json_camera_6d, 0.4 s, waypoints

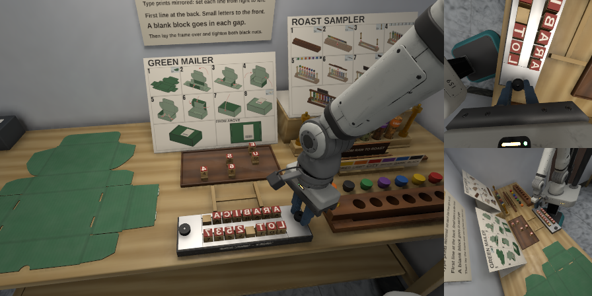R 181 153 555, 1 78 63, -41 -57 71, 24. Base. Camera 521, -1 -77 -63
{"arm": {"position": [0.181, 0.153, 0.555], "rotation": [-0.910, 0.268, -0.316, -0.414, -0.570, 0.710], "gripper": 0.024}, "base": [0.000, 0.000, 0.000]}

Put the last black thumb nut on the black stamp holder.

{"arm": {"position": [0.180, 0.155, 0.556], "rotation": [-0.860, -0.318, 0.400, 0.511, -0.548, 0.663], "gripper": 0.000}, "base": [0.000, 0.000, 0.000]}
